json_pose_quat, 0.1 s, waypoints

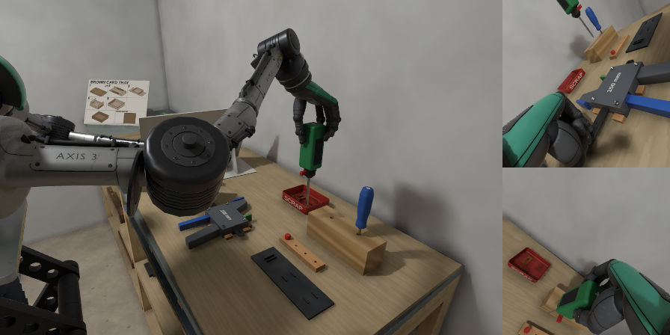R 662 -151 302, 2 -6 -100, 100 0 2, 36, tips 16 21 124, 22 71 126, 4 73 125, -14 64 121, -27 66 109. L 517 133 41, 21 -16 -96, -76 59 -27, 0, tips 21 -44 80, 17 -51 125, 7 -43 74, -10 -40 66, -23 -38 59. Base. Camera 190 -629 508, 49 77 -40, 84 -53 0
{"right": {"position": [0.662, -0.151, 0.302], "rotation": [0.030, 0.706, 0.707, -0.013], "gripper": 0.036, "thumb": [0.016, 0.021, 0.124], "index": [0.022, 0.071, 0.126], "middle": [0.004, 0.073, 0.125], "ring": [-0.014, 0.064, 0.121], "little": [-0.027, 0.066, 0.109]}, "left": {"position": [0.517, 0.133, 0.041], "rotation": [0.061, -0.434, 0.890, -0.121], "gripper": 0.000, "thumb": [0.021, -0.044, 0.080], "index": [0.017, -0.051, 0.125], "middle": [0.007, -0.043, 0.074], "ring": [-0.010, -0.040, 0.066], "little": [-0.023, -0.038, 0.059]}, "base": [0.000, 0.000, 0.000]}

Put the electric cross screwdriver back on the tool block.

{"right": {"position": [0.700, -0.176, 0.293], "rotation": [0.035, 0.714, 0.699, -0.015], "gripper": 0.021, "thumb": [0.015, 0.058, 0.110], "index": [0.020, 0.050, 0.119], "middle": [0.004, 0.059, 0.121], "ring": [-0.012, 0.059, 0.119], "little": [-0.027, 0.067, 0.109]}, "left": {"position": [0.516, 0.134, 0.038], "rotation": [0.058, -0.439, 0.889, -0.120], "thumb": [0.021, -0.044, 0.081], "index": [0.016, -0.056, 0.126]}}
